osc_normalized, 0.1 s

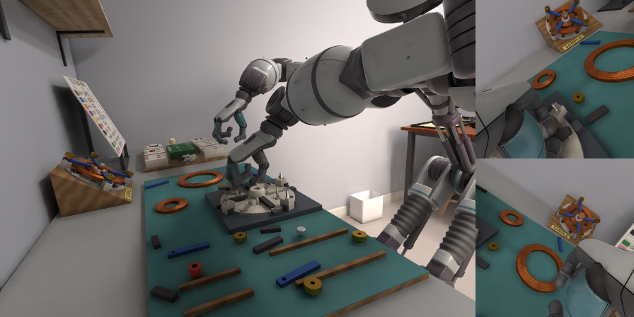R 639 -316 123, 0 0 -100, 100 -3 0, 11, tips 24 36 133, 26 80 135, 9 54 92. L 680 -59 40, -1 -6 -100, -99 13 0, 1, tips 25 -42 134, 27 -70 135, 9 -56 79. Base. Camera 923 626 313, -30 -92 -25, -94 33 -9

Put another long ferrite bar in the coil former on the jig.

[0.000, 0.000, 0.000, 0.000, 0.000, 0.000, 0.81, 0.000, 0.000, 0.000, 0.000, 0.000, 0.000, 0.000, 0.000, 0.000, 0.000, -0.001, 0.013, -0.013, 0.007, 0.028, 1.00, 0.000, 0.000, 0.000, 0.000, 0.000, 0.000, 0.000, 0.000, 0.000, 0.000, 0.000, 0.000]
